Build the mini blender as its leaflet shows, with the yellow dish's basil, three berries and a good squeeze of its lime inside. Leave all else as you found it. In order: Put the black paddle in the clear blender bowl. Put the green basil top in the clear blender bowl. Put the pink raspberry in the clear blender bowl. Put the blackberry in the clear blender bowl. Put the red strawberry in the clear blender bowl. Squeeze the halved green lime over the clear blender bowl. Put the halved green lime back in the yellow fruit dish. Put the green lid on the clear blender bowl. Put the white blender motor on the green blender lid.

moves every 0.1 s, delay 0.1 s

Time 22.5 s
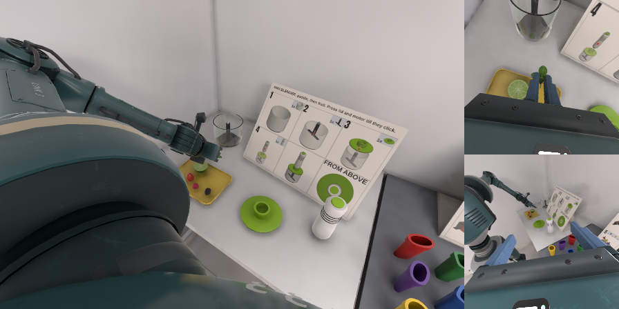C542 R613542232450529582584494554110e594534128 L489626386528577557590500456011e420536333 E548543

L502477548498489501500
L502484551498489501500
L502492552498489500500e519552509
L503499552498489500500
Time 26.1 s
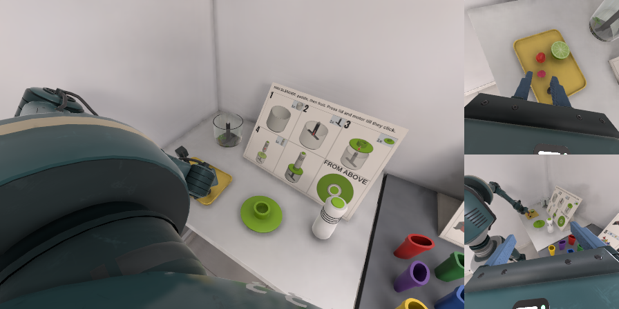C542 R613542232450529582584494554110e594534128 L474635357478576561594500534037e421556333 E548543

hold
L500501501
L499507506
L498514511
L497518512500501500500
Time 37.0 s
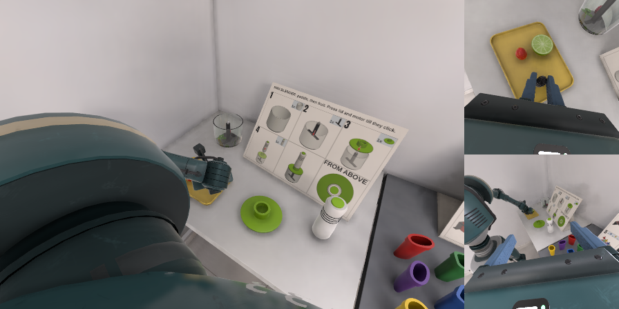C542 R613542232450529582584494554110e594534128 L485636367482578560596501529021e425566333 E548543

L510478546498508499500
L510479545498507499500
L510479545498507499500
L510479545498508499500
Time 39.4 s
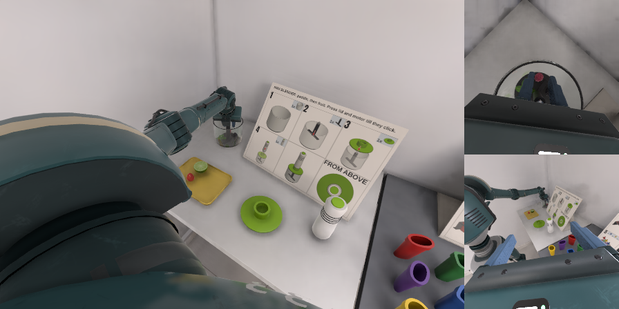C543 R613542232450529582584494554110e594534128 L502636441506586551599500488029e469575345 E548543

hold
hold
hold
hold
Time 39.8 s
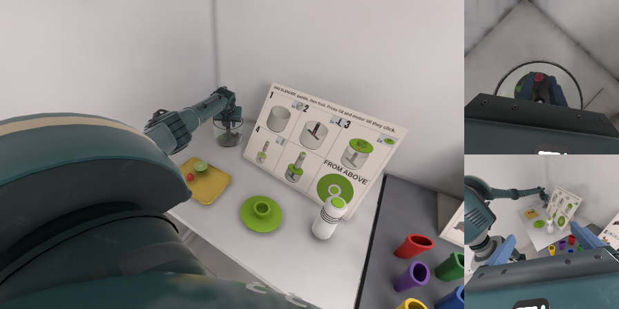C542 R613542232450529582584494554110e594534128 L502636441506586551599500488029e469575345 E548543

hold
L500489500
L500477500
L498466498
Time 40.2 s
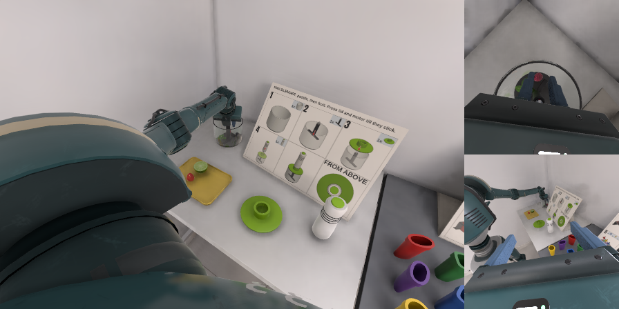C543 R613542232450529582584494554110e594534128 L502633440506586551599500488029e466574345 E548543

L496461494500500500517
L489469485501500500500
L483481474502501500500
L478492464503502499500
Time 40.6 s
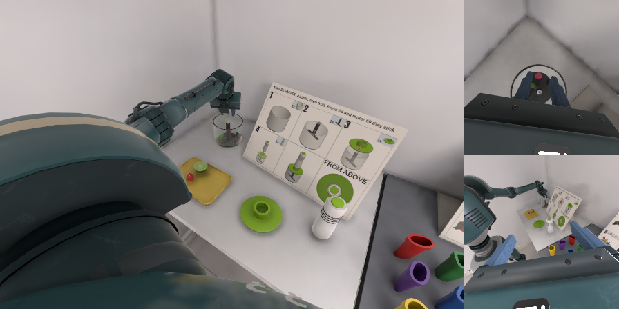C542 R613542232450529582584494554110e594534128 L499619436506585553599500488044e450571344 E548543

L474497457503502499500
L474501454503502500500
L476504454503502500500
L479509453502502499500
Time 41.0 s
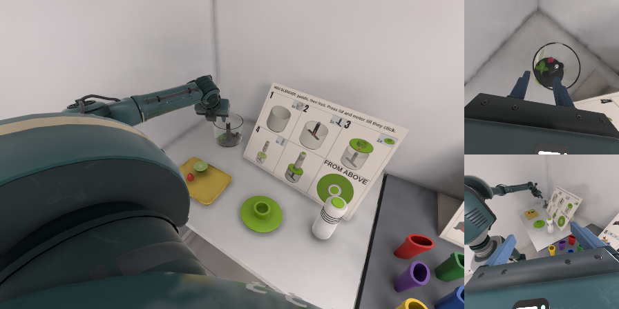C542 R613542232450529582584494554110e594534128 L488618417508582557599501485046e425556336 E548543

L480514452502502499500
L481518452502502499500
L481519452502502499500
L481519453502502499500
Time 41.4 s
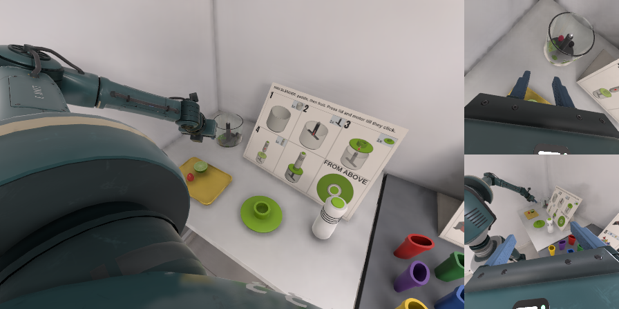C542 R613542232450529582584494554110e594534128 L479623398510579560599501483046e421536334 E548543

L480520453502502499500
L481519455502502499500
L482517457502502499500
L487512468502501500500
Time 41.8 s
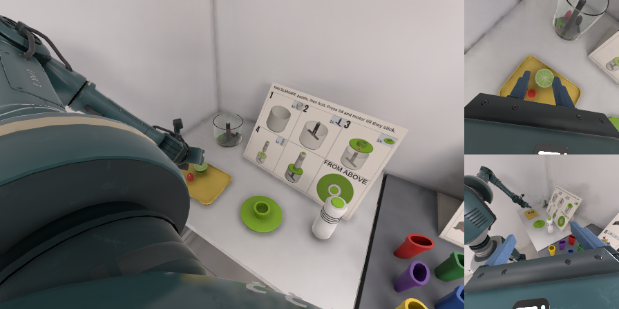C542 R613542232450529582584494554110e594534128 L470632375513576563598500480046e420528332 E548543

L491509479
L496505489501500500500
hold
hold
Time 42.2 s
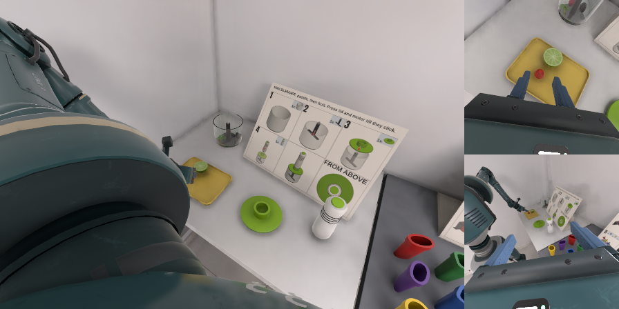C543 R613542232450529582584494554110e594534128 L467634367514575565598500479046e420529332 E548543

hold
L499508506499501500496
L499515512
L500518513
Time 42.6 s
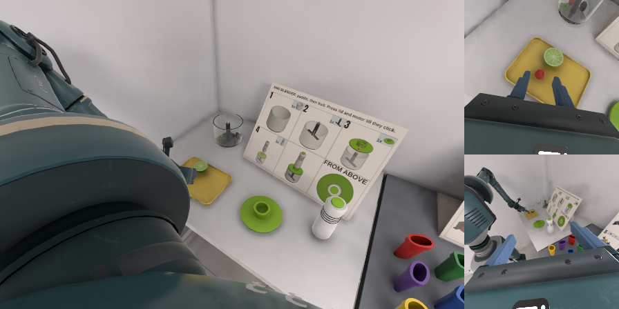C542 R613542232450529582584494554110e594534128 L466638370514575564598500478042e419532332 E548543

L501519512
L502517510
L502514507
L501508503
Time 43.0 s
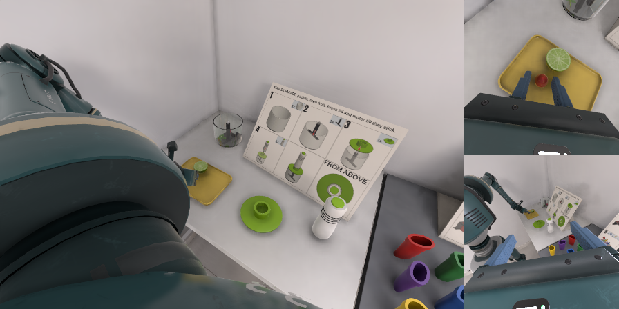C543 R613542232450529582584494554110e594534128 L467645374514575564598500478042e419540333 E548543

L500502501
hold
L500500500500500500481
L500500500
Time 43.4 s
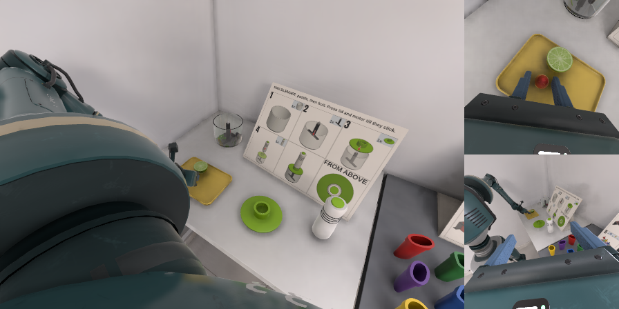C542 R613542232450529582584494554110e594534128 L467646374514575564598500478037e419541333 E548543

hold
hold
hold
hold
L501490501
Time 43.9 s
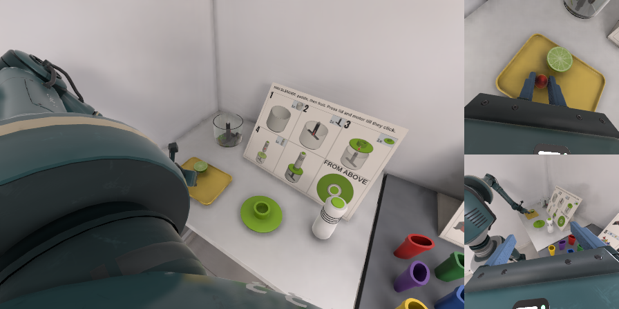C542 R613542232450529582584494554110e594534128 L467646374514575564598500478025e419541333 E548543

L502479504
L507471514499499500500
L513466524498498500500
L517465530497498501500
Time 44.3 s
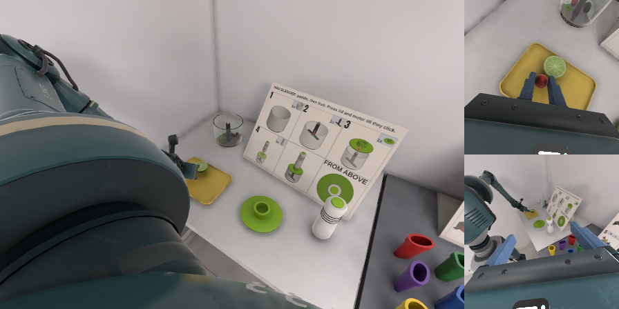C542 R613542232450529582584494554110e594534128 L469636379513576564598500479025e420532333 E548543

L518465534497499501500e500490498
L519468536497498500500
L520472539497498500500
L521481542497498501500
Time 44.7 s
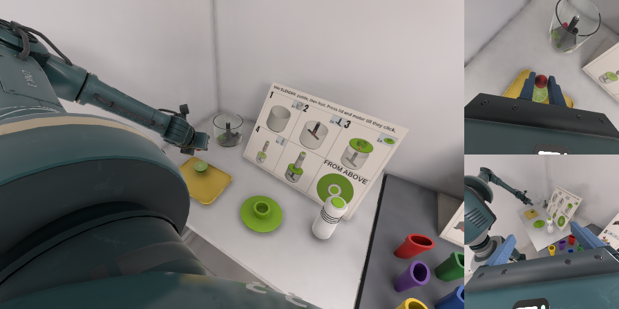C542 R613542232450529582584494554110e594534128 L476623392511578561598500482025e420530332 E548543

L522489544497498501500
L521496545497497500500
L521500546497497500500e533575510
L523502545497498501500
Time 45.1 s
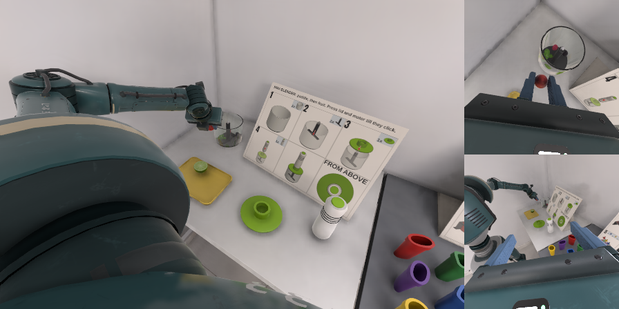C542 R613542232450529582584494554110e594534128 L486617411509582557599499485025e424554335 E548543

L525502545497498501500
L524503543498498501500
L522505539498499501500
L516513528
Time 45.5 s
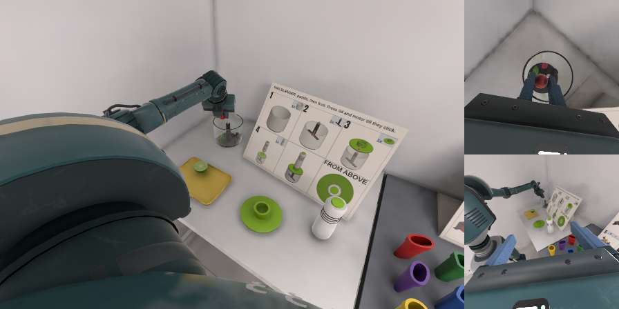C543 R613542232450529582584494554110e594534128 L498618433507585552599499488025e454573344 E548543

L510522517500499502500
L504529509
L501531503
L499528501
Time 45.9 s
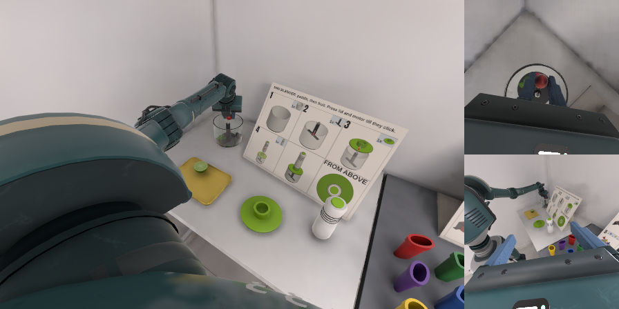C542 R613542232450529582584494554110e594534128 L502629440506586550599500489025e466574345 E548543

L499522500501500500508
L500512500
hold
hold
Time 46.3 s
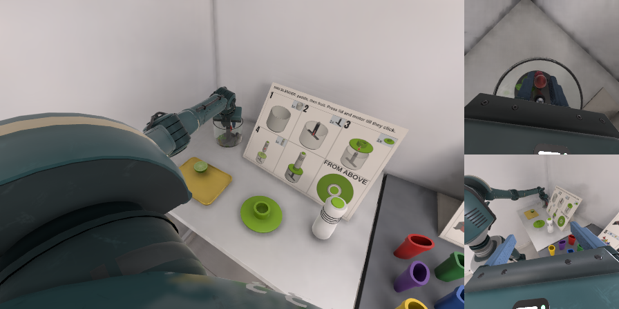C543 R613542232450529582584494554110e594534128 L502636440506586551599500489033e468576344 E548543

hold
hold
L499489500
L499477500
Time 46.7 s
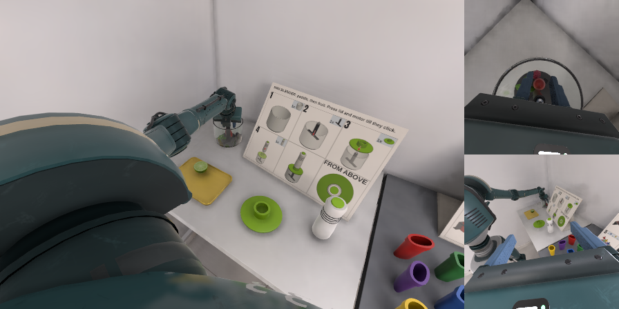C543 R613542232450529582584494554110e594534128 L502634440506586551599500489033e467576344 E548543

L498465498
L497460495501500500536
L491469485503500500500
L485481473506500499500
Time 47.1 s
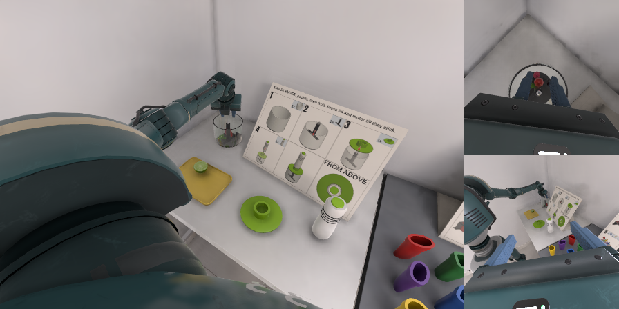C543 R613542232450529582584494554110e594534128 L500620436506584553599500489044e455573344 E548543

L479490463508500499500
L477496457508500499500
L478503454509500499500
L480508453509500499500
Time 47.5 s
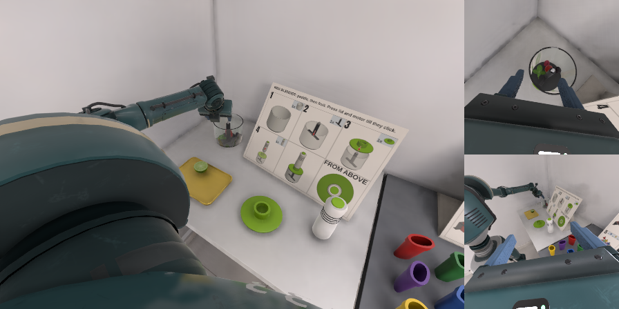C542 R613542232450529582584494554110e594534128 L491617421506578563599500490069e435569338 E548543

L483514453508501499500
L484518453508501499500
L484520453508501499500
L484520453508500499500
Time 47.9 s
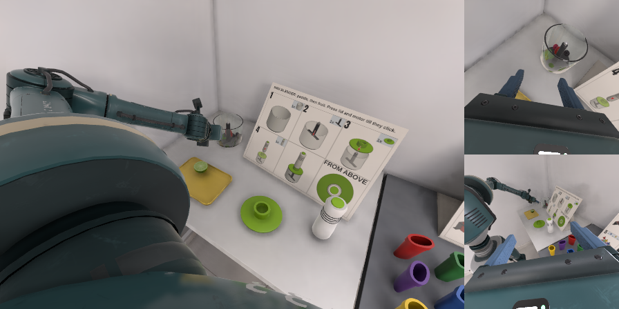C542 R613542232450529582584494554110e594534128 L483623400507568573599501489069e421548334 E548543

L484520454508500499500
L485518458508500498500
L488513468506500498500
L492508479504500499500
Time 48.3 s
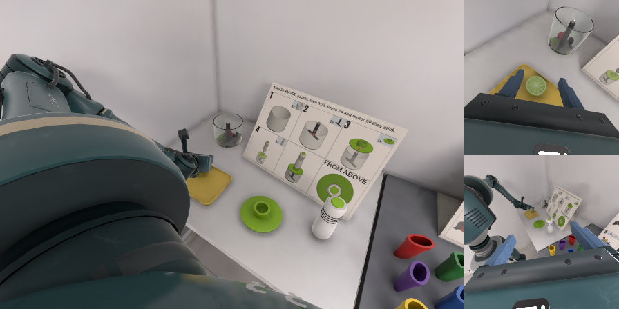C542 R613542232450529582584494554110e594534128 L476631379509558581599500489069e421544334 E548543

L496505489
hold
hold
hold
L501506509500500500496
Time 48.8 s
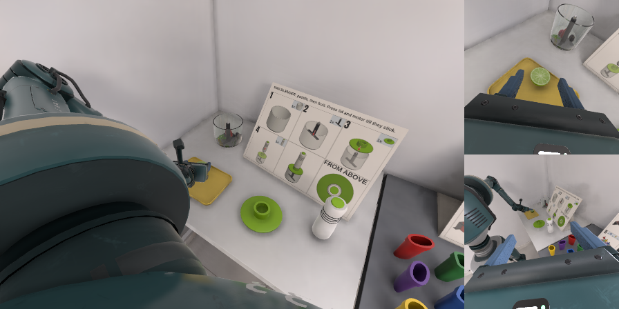C543 R613542232450529582584494554110e594534128 L475633376509556582599500489069e420545334 E548543

L502513517
L502518518
L502519516
L501517512
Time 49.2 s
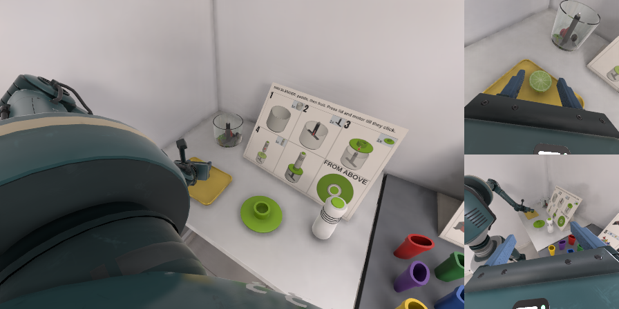C543 R613542232450529582584494554110e594534128 L475639383509556582599500489065e419555331 E548543

L500515508
L500509504
hold
L500500500500500501500
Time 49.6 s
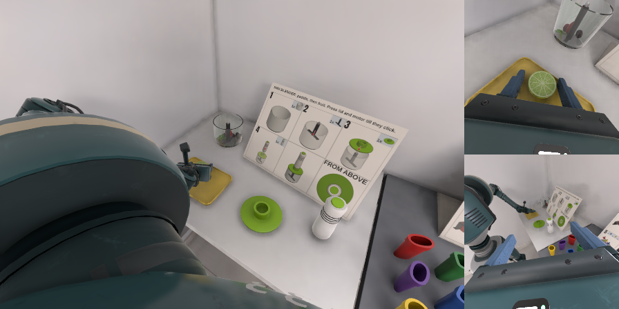C543 R613542232450529582584494554110e594534128 L476644386509556582599500489065e419560330 E548543

L500500500500500501479
hold
hold
hold
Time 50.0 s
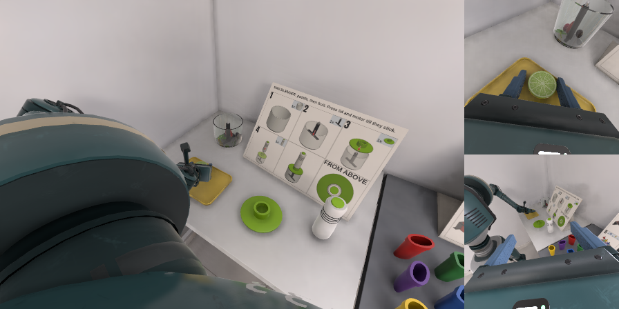C543 R613542232450529582584494554110e594534128 L476644386509556582599501489056e419560330 E548543

hold
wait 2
L500500499500500500497
hold
hold
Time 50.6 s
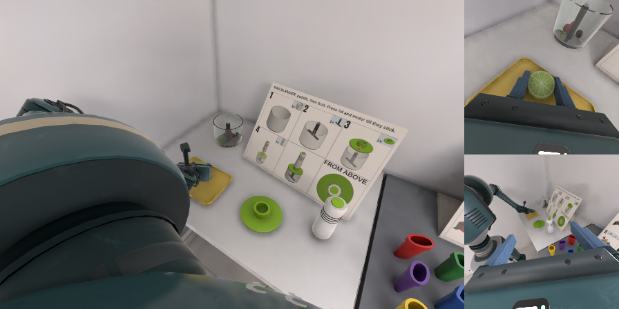C542 R613542232450529582584494554110e594534128 L476644386509556582599501489047e419560330 E548543

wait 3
L500492501500500499500
L501483502500499498500
L503479505500497494500
L504480507499494488500
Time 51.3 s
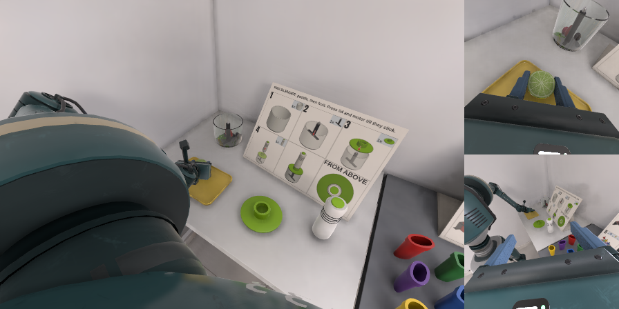C543 R613542232450529582584494554110e594534128 L476639386509556582599498490047e419554332 E548543

L506483512499491482500
L508486516499488476500
L509486520499486471500
L509485521498485469500
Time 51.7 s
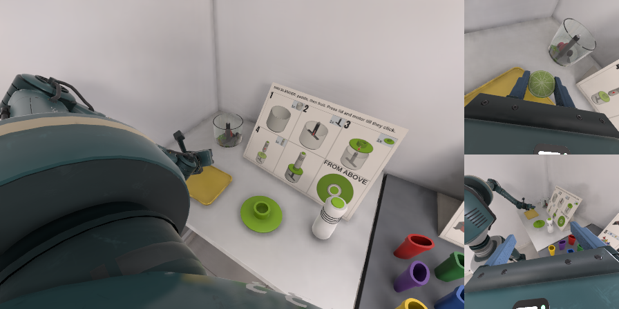C543 R613542232450529582584494554110e594534128 L479632392513554583594467506047e420550333 E548543

L509484522498485468500
L509484521499485468500
L509484521499485468500
L509484522498484468500
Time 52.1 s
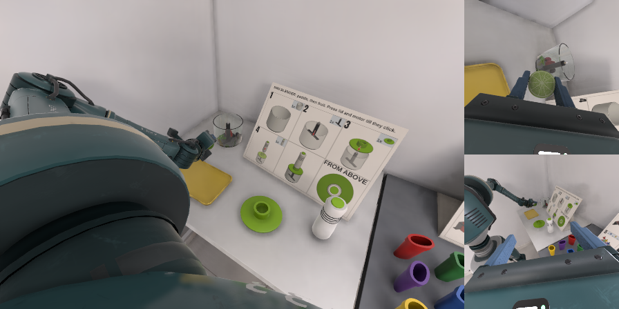C543 R613542232450529582584494554110e594534128 L483625402519548586564428526047e420550333 E548543

L509484522498484468500
L508485521499484468500
L508485521499485468500
L508485521498485468500
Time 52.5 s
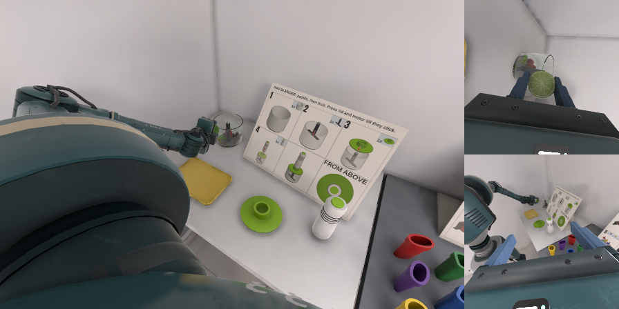C542 R613542232450529582584494554110e594534128 L487618412519540590514409538047e420558332 E548543

L508485522498485468500
L509488521499485467500
L511496521498487467500e514536495
L512503521498490467500
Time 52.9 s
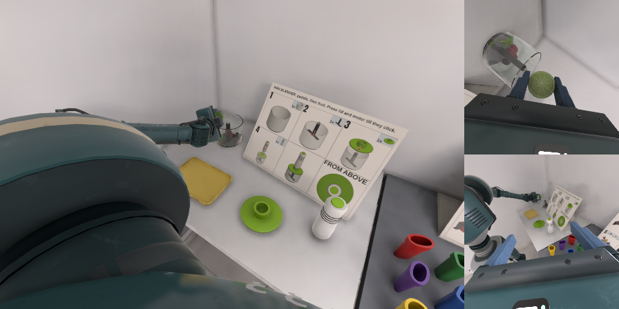C542 R613542232450529582584494554110e594534128 L491613421516534593460417538047e425572330 E548543

L514506521498491466500
L514508519498491466500
L513507518499491468500
L512507517499492471500
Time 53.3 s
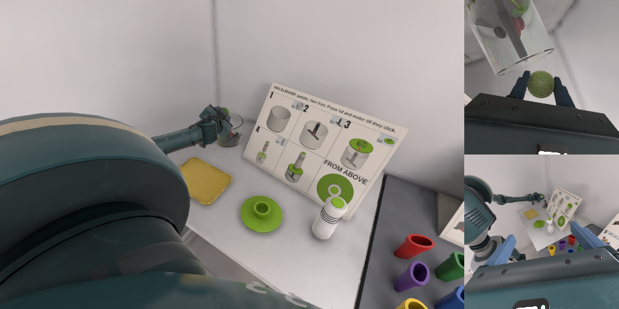C543 R613542232450529582584494554110e594534128 L498616431518528594419450531047e437590326 E548543

L510506514499494476500
L508505511499495481500
L505503508499497487500
L503502505500498492500
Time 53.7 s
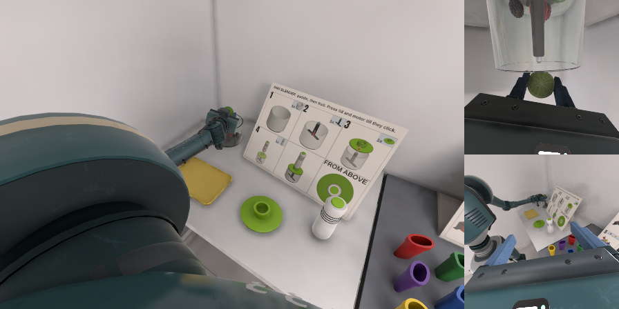C543 R613542232450529582584494554110e594534128 L502618436518524595405479523047e446597324 E548543

hold
L501501500500500499500
hold
hold
